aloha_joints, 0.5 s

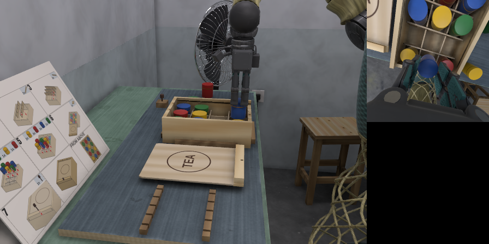R joints 144 30 34 132 -63 -49 87, 534 -131 141, 0 -1 -100, -32 -95 1, 43. Torso joints 596. Base. Camera 858 827 469, -14 -91 -38, -99 16 -1
[2.508, 0.516, 0.598, 2.303, -1.097, -0.853, 1.520, 0.39, 0.596, 0.000, 0.000, 0.000]

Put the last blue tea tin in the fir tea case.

[2.447, 0.471, 0.551, 2.308, -1.181, -0.764, 1.577, 0.30, 0.596, 0.000, 0.000, 0.000]
